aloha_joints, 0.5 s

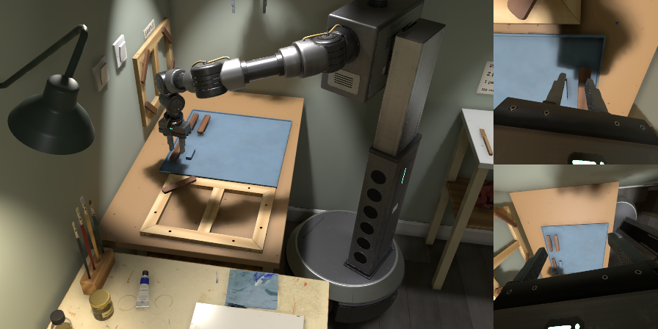R joints 132 -17 -133 60 -60 62 -140, 571 32 451, 0 0 -100, -79 -61 0, 110. L joints 79 56 -104 72 -67 1 32, 516 527 73, 0 0 -100, 96 27 0, 36. Torso joints 814. Base. Camera -616 1512 1163, 49 -61 -62, -78 -63 1
[1.387, 0.974, -1.807, 1.255, -1.171, 0.021, 0.566, 0.32, 2.309, -0.300, -2.315, 1.039, -1.055, 1.078, -2.448, 1.00, 0.814, 0.000, 0.000, 0.000]

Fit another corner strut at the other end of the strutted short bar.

[1.359, 0.830, -1.764, 1.114, -1.194, 0.020, 0.781, 0.32, 2.310, -0.300, -2.314, 1.039, -1.055, 1.079, -2.447, 1.00, 0.814, 0.000, 0.000, 0.000]
